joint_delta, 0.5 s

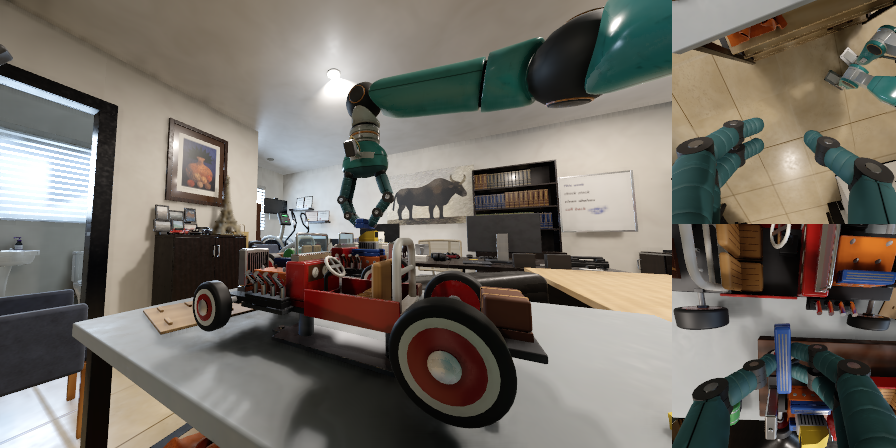R joints 132 54 -79 72 106 -101 -8, 596 -138 191, 0 0 -100, 55 84 0, 10, tips 0 -14 145, 12 13 146, -12 12 146. L joints 121 105 -62 118 -63 107 -103, 392 343 216, 0 0 -100, -87 -50 0, 39, tips 0 29 145, 12 -28 147, -12 -28 146. Torso joints 353. Base. Camera 178 -14 153, 99 -16 7, -16 -99 0

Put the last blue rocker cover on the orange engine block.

R527371557440490460087490t500515494i500490496m500488495 L499500499501500498500501t500500500i500500500m500500500 T501
